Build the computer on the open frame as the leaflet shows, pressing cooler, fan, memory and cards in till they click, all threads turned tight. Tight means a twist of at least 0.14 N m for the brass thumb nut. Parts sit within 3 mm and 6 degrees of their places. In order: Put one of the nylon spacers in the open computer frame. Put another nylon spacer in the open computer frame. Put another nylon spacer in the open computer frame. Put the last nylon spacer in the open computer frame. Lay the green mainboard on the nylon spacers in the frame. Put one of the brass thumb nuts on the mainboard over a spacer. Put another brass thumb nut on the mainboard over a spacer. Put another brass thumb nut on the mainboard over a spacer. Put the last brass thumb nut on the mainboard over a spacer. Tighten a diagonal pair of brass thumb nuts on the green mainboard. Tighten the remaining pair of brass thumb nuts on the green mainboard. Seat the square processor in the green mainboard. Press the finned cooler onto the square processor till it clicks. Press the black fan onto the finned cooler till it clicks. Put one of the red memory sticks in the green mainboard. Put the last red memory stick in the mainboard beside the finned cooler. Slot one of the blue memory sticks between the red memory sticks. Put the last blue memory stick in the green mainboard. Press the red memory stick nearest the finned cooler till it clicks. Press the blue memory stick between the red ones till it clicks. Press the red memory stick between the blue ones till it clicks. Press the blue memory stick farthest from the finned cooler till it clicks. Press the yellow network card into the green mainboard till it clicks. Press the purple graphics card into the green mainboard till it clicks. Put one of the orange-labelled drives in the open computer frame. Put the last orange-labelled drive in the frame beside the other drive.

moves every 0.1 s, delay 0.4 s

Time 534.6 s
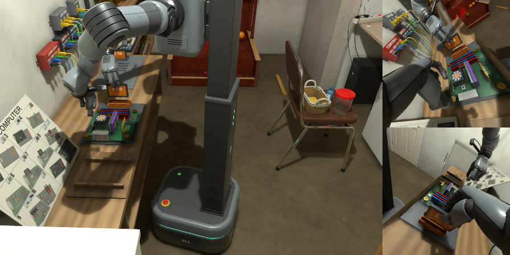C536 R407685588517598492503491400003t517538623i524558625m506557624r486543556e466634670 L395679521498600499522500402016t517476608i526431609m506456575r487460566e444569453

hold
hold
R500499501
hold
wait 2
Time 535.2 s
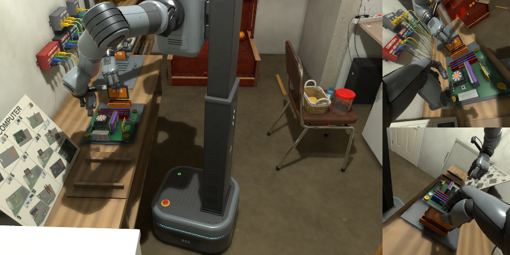C536 R407687588517598492503491400003t517538623i524558625m506557624r486543556e466635669 L395679521498600499522500402016t517476608i526431609m506456575r487460566e444569453

R501502500
R502505501
R503506501500501500500t505529486i499482492
R502505501
R501503500
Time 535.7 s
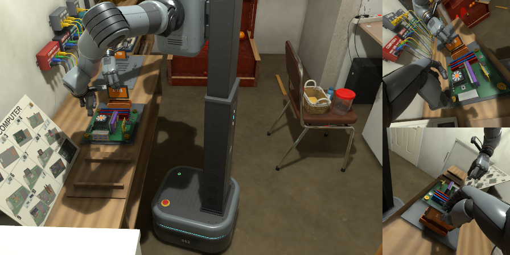C536 R407687589516598492503491400003t517538623i524558625m506557624r486543556e466635669 L395679522498600499522500402016t517476608i526431609m506456575r487460566e444569453

R500501500501500500500
hold
hold
hold
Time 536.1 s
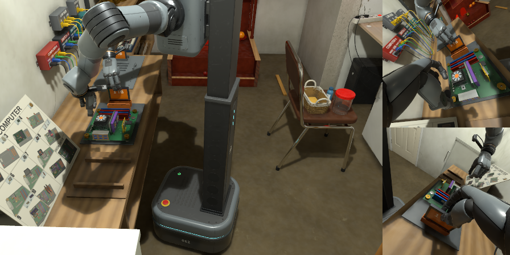C536 R408689589517598492503491400003t516538623i524558625m506557624r486543556e467635669 L395679522498600499522500402016t517476608i526431609m506456575r487460566e444569453

R499499500500500497500
R498499499500500495500
R498501499500500496500
R499503500500500497500
R499504500
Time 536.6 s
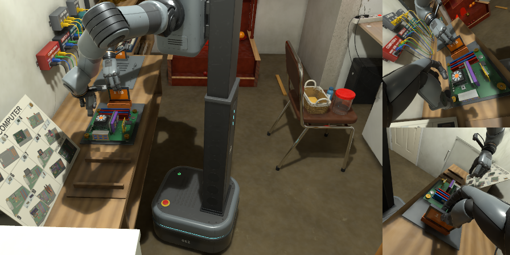C536 R408689589517598493503492400003t516538623i524558625m506557624r486543556e467635669 L395679522498600499522500402016t517476608i526431609m506456575r487460566e444569453

R498503500
R499502500500501502500
R501502500500500504500
R504503500500500505500
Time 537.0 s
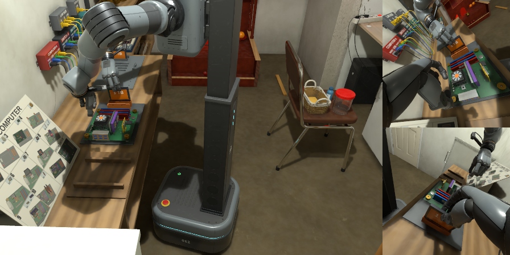C536 R408690589523597493502492400003t516538623i524558625m506557624r486543556e465635667 L395679521498600499522500402016t517476608i526431609m506456575r487460566e444569453

R504505500500500505500
R503508500
R502512500
R500512500
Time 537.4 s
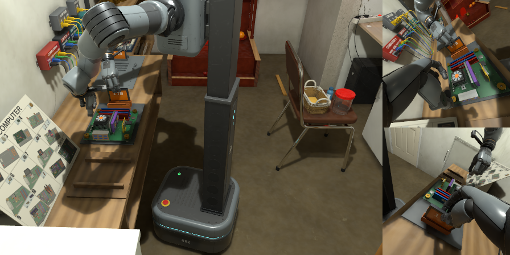C536 R407691589520598493502492400003t516538623i524558624m506557624r486543556e465636667 L395679522498600499522500402016t517476608i526431609m506456575r487460566e444569453

R499510500
R500505500
hold
hold
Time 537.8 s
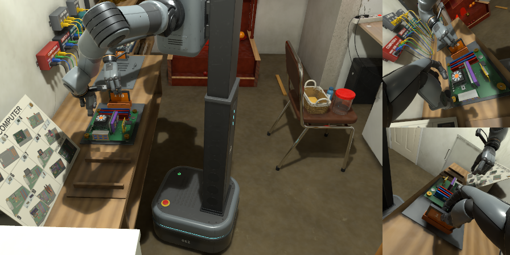C536 R408695589516598493502492400003t516538623i524558625m506557624r486543556e468637668 L395679522498600499522500402016t517476608i526431609m506456575r487460566e444569453

R500500501t502515495i499491497m500492497
Rt499500500i500499500m500499500
R500500500t500499500i500501500m500501500
Rt500499500i500502500m500502500
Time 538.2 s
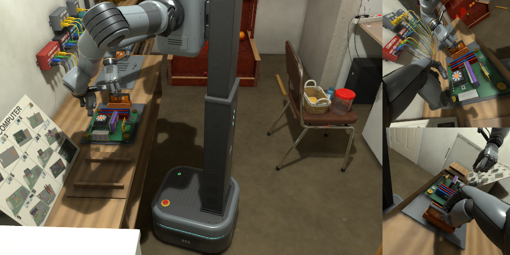C536 R408697589516598493502492400003t516538623i524558625m506557624r486543556e468637667 L395679522498600499522500402016t517476608i526431609m506456575r487460566e444569453

Rt500499499m500502499
Rt500498500i500503500m500503500
Rt500496500i500503500m500503500
Rm500502500
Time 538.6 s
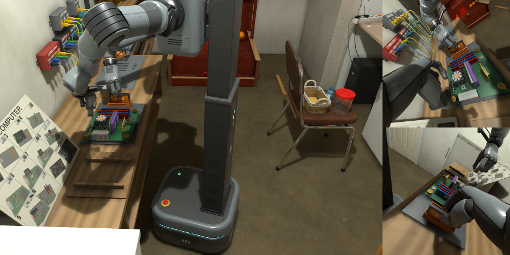C536 R408697589516598493502492400007t516535624i525559625m506558625r486543556e468637667 L395679521498600499522500402016t517476608i526431609m506456575r487460566e444569453

Ri500500499r500498504
Rr500499505
R500496500t501500500i500499500r500499505
R500490500r500499506
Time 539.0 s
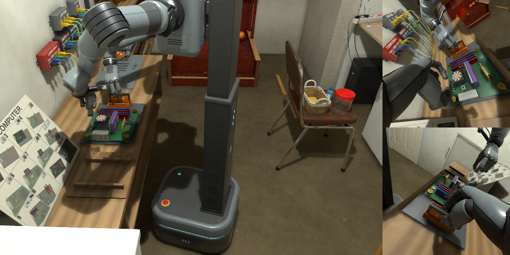C536 R408697589516598493502492400013t516533624i525563625m506562624r486543556e468637667 L395679522498600499522500402016t517476608i526431609m506456575r487460566e444569453

R499484504501503500500i500500501
R498479511500507500500r500499504
R497482518500511500500t500497500i500503500m500503500
R496491524500516499500
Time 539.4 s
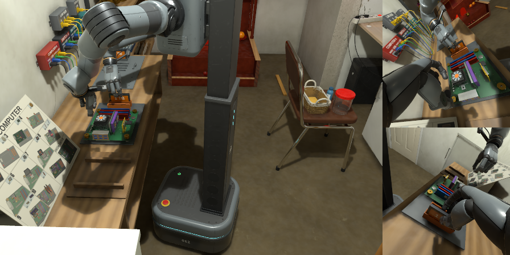C536 R408696589516598493502492400014t517531624i525562624m506562624r487542562e468637667 L395679522498600499522500402016t517476608i526431609m506456575r487460566e444569453

R495498527500518499500
R494500528500519500500
R495500528500519501500
R495500527500519500500
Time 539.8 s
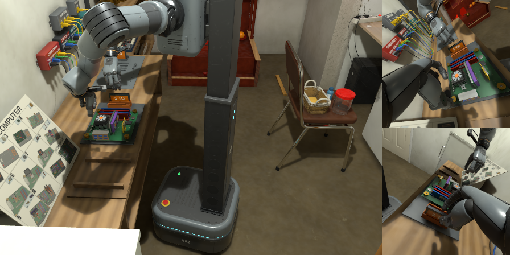C536 R407689594515599491490493401017t517530624i525564625m506564624r487540566e471635672 L395679521498600499522500402016t517476608i526431609m506456575r487460566e444569453

R495500527499519500500
R494500528499519500500
R495501528500518500500
R495500528500518500500
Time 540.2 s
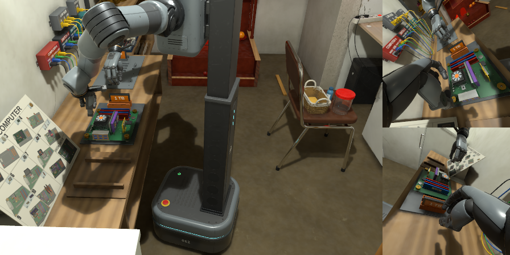C536 R405689606512598487462493408020t517528624i525565625m506565624r487540566e482634678 L395679522498600499522500402016t517476608i526431609m506456575r487460566e444569453

R495500528500519500500
R495500527500519500500
R495501527501519500500
R495501527501519500500
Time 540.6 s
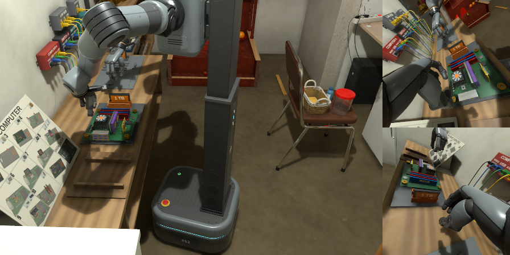C536 R402689618508598483438492422020t517528624i525565625m506565624r487540566e491633681 L395679522498600499522500402016t517476608i526431609m506456575r487460566e444569453

R495500528500519500500
R495500528500519501500
R495500527500519501500
R495500527500519500500
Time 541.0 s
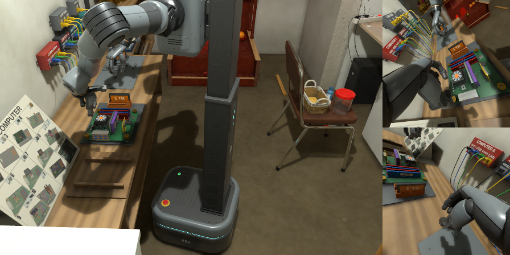C536 R400689630503598482419492443020t517528624i525565625m506565624r487540566e499632683 L395679522498600499522500402016t517476608i526431609m506456575r487460566e444569453

R494500527500518500500
R494500527501518500500
R495501527501519500500
R495500527500519500500
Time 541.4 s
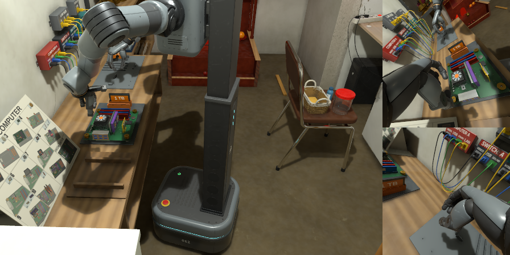C536 R397688642497598481406491468020t517528624i525565625m506565624r487540566e507633681 L395679522498600499522500402016t517476608i526431609m506456575r487460566e444569453

R495500527500519500500
R495500527501519500500
R494500527501519500500
R494500526500519500500
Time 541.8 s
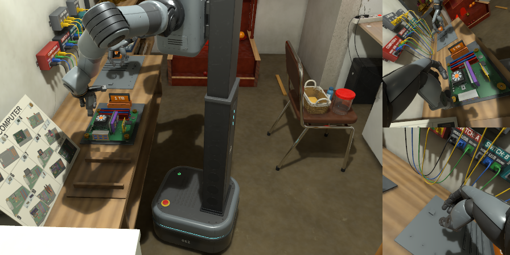C536 R395689654492598483400492495020t517528624i525565625m506565624r487540566e511637677 L395679522498600499522500402016t517476608i526431609m506456575r487460566e444569453

R494501527500519500500
R495500527500519500500
R495500527501518500500
R494500527501518500500
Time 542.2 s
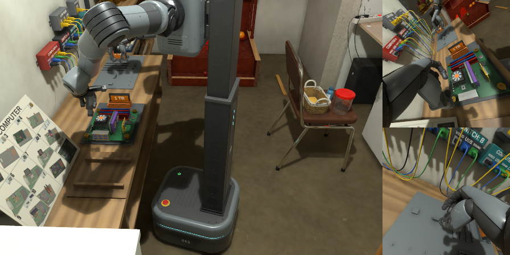C536 R392688666488598485403492524020t517528624i525565625m506565624r487540566e512642672 L395679522498600499522500402016t517476608i526431609m506456575r487460566e444569453

R494500526500519500500
R494499527500519500500
R494500527501519500500
R494499527501519500500
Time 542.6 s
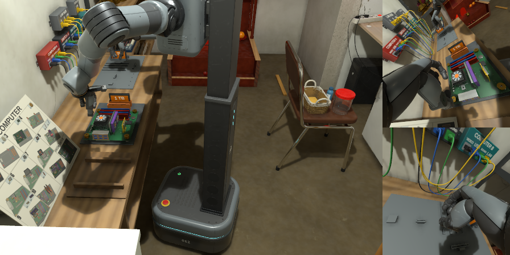C536 R390689678484598489413492549020t517528624i525565625m506565624r487540566e509646666 L395679522498600499522500402016t517476608i526431609m506456575r487460566e444569453

R494500526501519500500
R494500527501519500500
R494500527500519500500
R494499527500519500500
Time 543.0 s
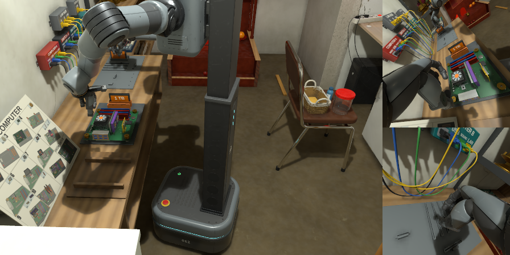C536 R387689690482598494431492572020t517528624i525565625m506565624r487540566e503650661 L395679522498600499522500402016t517476608i526431609m506456575r487460566e444569453

R494500527501519500500e477496501
R494500527501519500500
R494499528500519500500
R494499527500519500500
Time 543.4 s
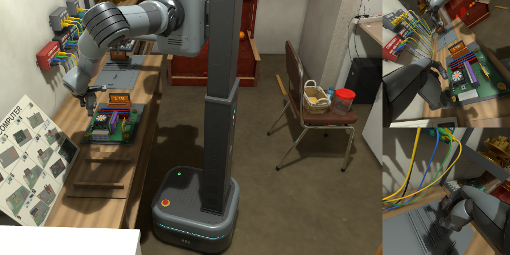C536 R385688701481598499454492588020t517528624i525565625m506565624r487540566e494651659 L395679522498600499522500402016t517476608i526431609m506456575r487460566e444569453

R495500524501516500500
R496500519501513500500
R498499512500509500500
R499499505
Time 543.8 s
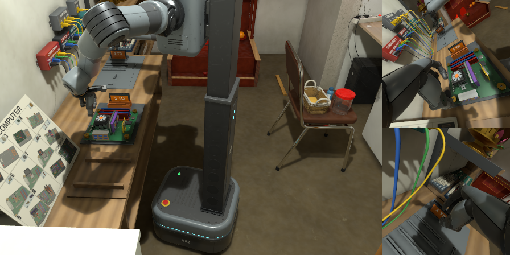C536 R382688714481598504481492598020t517528624i525565625m506565624r487540567e484649659 L395679522498600499522500402016t517476608i526431609m506456575r487460566e444569453

hold
hold
hold
hold
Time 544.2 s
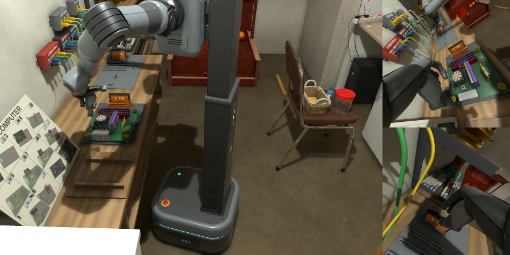C536 R380688721482598507498492600020t517528624i525565625m506565624r487540567e475646659 L395679522498600499522500402016t517476608i526431609m506456575r487460566e444569453

R501506501
R501512502501500499500
R501518501
R500520500
R500518500
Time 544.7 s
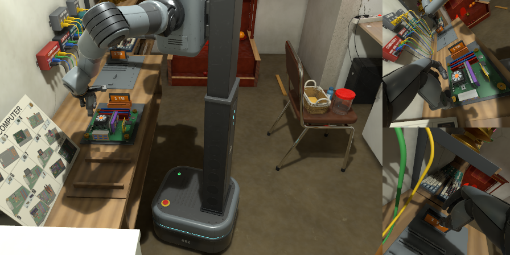C536 R380688721482598507498492600020t517528624i525565625m506565624r487540566e474646659 L395679522498600499522500402016t517476608i526431609m506456575r487460566e444569453

R500511500
R500505500
hold
hold
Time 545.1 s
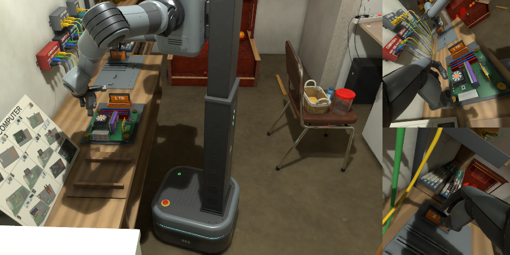C536 R381696721483598508498491600020t517528624i525565625m506565624r487540567e474646658 L395679522498600499522500402016t517476608i526431609m506456575r487460566e444569453

Rt500503500i500497500m500498500
Rt500506500i499495500m500496500
Ri499494500m500496500
Rt500505500i499494500m500496500
Rt500504500i499494500m500496500
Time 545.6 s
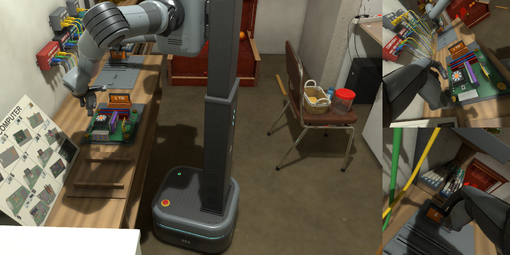C536 R381698721483598508498491600020t517528624i525565625m506565624r487540567e473646658 L395679522498600499522500402016t517476608i526431609m506456575r487460566e444569453

Rt500502500i500497500m500496500
Rt500499500i500499499m500495500
Rm500495500
Rt500503499i500497499m500501500
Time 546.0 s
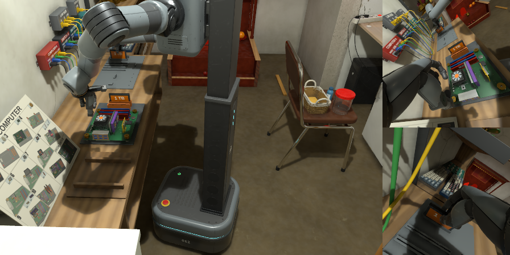C536 R381698721483598508498491600009t517534624i525559625m506560624r487540567e473646658 L395679522498600499522500402016t517476608i526431609m506456575r487460566e444569453

Rt501516496i499492498m500497498r500500499
Rt503527490i499486496m500491495r500500497
Rt504533485i499482492m500486492
Rt504531485i498481491r500500497
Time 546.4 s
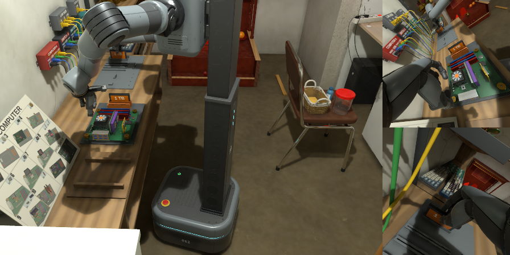C536 R381698721483598508498491600007t517533624i524558625m506556625r487540567e473646658 L395679522498600499522500402016t517476608i526431609m506456575r487460566e444569453

Rt505531485i498480491m500485492r500500497
Rr500500497
Rr500500497
hold
R500499500r500501497
